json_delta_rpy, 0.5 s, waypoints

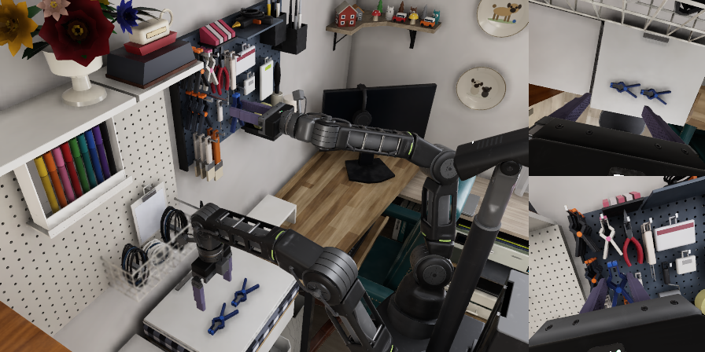R 647 -89 1480, 100 1 0, 1 -100 -1, 43. L 548 199 1068, 0 0 -100, 0 -100 0, 110. Camera -4 835 2064, 42 -69 -59, -85 -53 0

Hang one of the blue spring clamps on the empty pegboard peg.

{"right": {"position": {"x": 57.5, "y": 0.5, "z": -3.7}, "grip": 0.29}, "left": {"position": {"x": 0.7, "y": 0.1, "z": -0.4}}}
